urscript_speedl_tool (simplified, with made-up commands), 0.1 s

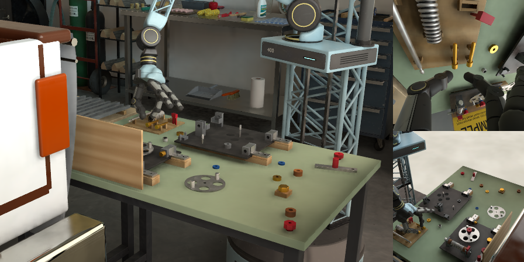R -164 605 2015, 2 91 -42, 81 -26 -52, 24, tips 0 -25 176, 30 125 157, 0 22 178, -30 124 157. Base. Camera 674, 1 32 95, 100 -2 0

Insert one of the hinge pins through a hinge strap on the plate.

speedl(in_tool([0.014, -0.012, 0.037, 0.00, 0.00, 0.00]), a=5)
rq_move(216)
set_thumb([0.000, 0.000, 0.000])
set_index([0.000, 0.000, 0.000])
set_middle([0.000, 0.000, 0.000])
set_ring([0.000, 0.000, 0.000])
set_base([0.000, 0.000, 0.00])
